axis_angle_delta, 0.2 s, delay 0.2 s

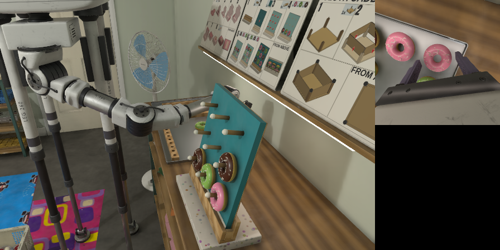R 238 699 847, -16 25 -96, 84 54 0, 85. Base. Camera 1241 321 1430, -89 15 -44, 17 98 -2

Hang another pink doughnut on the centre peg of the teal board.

position: 0.0 0.0 -2.6; rotation: 0.26 0.93 0.26 0.1; gripper: 8.2
base: 0.0 0.0 0.0
